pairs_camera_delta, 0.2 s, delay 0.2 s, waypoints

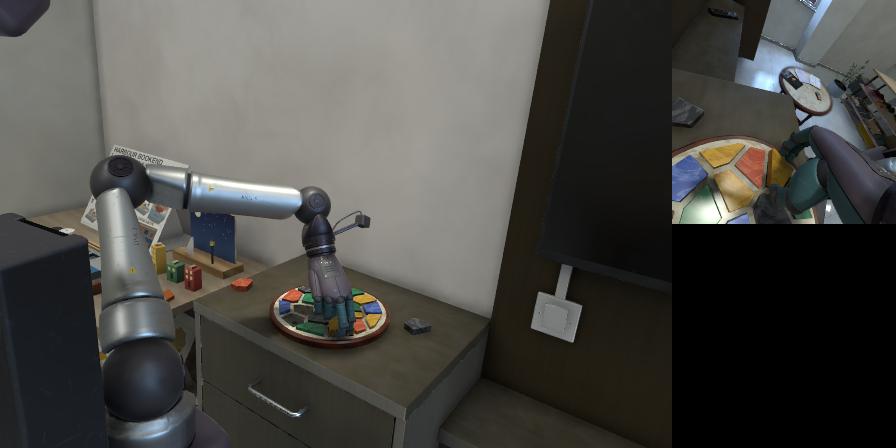R 3 194 997, -2 89 45, 36 43 -83, 38, tips 15 21 124, 23 75 125, 7 72 124, -10 43 56, -22 42 51. Base. Camera 548, 6 -94 -32

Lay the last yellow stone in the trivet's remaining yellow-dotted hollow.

position x=-4 y=+4 z=-1 rotation rx=+0.1 ry=-0.3 rz=-0.1 grip=-14 thumb thumb_x=+2 thumb_y=+13 thumb_z=-2 index index_x=-1 index_y=-8 index_z=-1 middle middle_x=+0 middle_y=-4 middle_z=-1 ring ring_x=+0 ring_y=-1 ring_z=+1 little little_x=+1 little_y=-1 little_z=+0 | base forward=+0 left=+0 turn_left=+0.0
